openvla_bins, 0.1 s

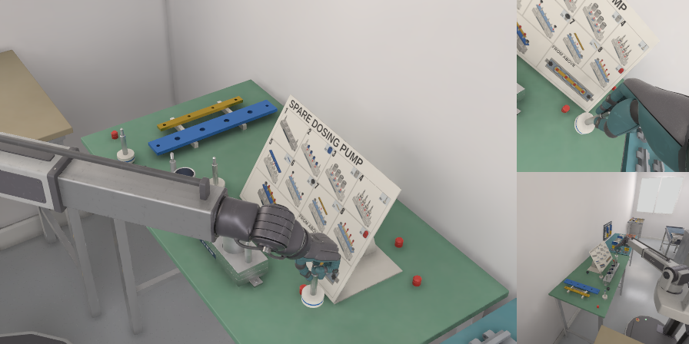R 112 207 1485, 1 78 63, 82 -37 44, 5, tips 15 38 123, 21 57 122, 4 59 124, -9 31 78, -18 33 71. Base. Camera 1220, -1 -78 -63

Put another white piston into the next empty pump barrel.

125 112 127 128 128 128 0 127 124 129 128 128 128 128 128 128 128 128 128 128 128 128 128 128 128
